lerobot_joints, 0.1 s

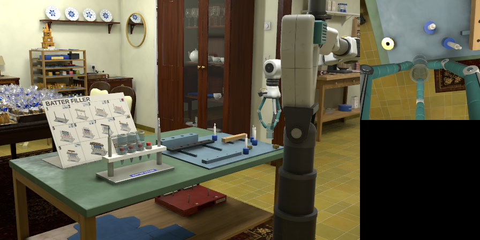R joints 107 114 -119 94 -98 77 -138, 240 -645 97, 1 0 -100, 50 -86 0, 30, tips 0 -22 199, 18 11 199, -18 11 199. Torso joints 461. Base. Camera -200 1322 507, 42 -89 -19, -90 -43 0
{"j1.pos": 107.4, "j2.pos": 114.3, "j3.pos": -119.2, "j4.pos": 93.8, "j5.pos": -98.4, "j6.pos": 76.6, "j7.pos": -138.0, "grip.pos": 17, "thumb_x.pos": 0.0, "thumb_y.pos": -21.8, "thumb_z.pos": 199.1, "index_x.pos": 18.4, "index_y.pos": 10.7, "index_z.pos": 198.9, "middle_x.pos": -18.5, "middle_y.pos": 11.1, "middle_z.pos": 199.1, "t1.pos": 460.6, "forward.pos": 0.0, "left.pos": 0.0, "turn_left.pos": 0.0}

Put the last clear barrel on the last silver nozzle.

{"j1.pos": 107.2, "j2.pos": 115.1, "j3.pos": -115.4, "j4.pos": 95.4, "j5.pos": -98.5, "j6.pos": 80.4, "j7.pos": -137.6, "grip.pos": 9, "thumb_x.pos": 0.0, "thumb_y.pos": -12.0, "thumb_z.pos": 196.8, "index_x.pos": 6.4, "index_y.pos": 4.1, "index_z.pos": 195.0, "middle_x.pos": -6.2, "middle_y.pos": 3.3, "middle_z.pos": 195.0, "t1.pos": 460.0, "forward.pos": -0.1, "left.pos": 0.0, "turn_left.pos": 0.0}
